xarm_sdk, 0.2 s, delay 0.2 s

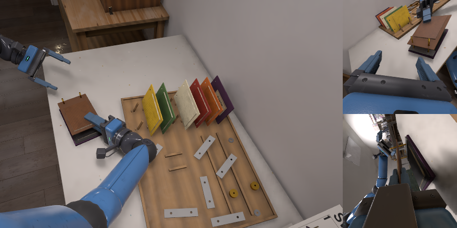R 481 34 62, 9 99 -11, -7 -10 -99, 11. L 568 231 82, 26 -89 -37, -87 -5 -50, 94. Base. Camera 166 -346 758, 55 19 -81, 46 -88 11
right.set_servo_cartesian([480.7, 34.4, 61.9, -96.1, 3.2, -5.6])
right.set_gripper_position(96)
left.set_servo_cartesian([567.9, 231.4, 82.3, -126.7, -51.8, -133.2])
left.set_gripper_position(850)
base.move(0.0, 0.0, 0.0)

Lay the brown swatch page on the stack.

right.set_servo_cartesian([482.0, 36.1, 46.9, -101.7, 5.8, -6.0])
right.set_gripper_position(0)
left.set_servo_cartesian([568.0, 231.4, 82.3, -126.7, -51.8, -133.2])
base.move(-0.2, 0.0, 0.0)
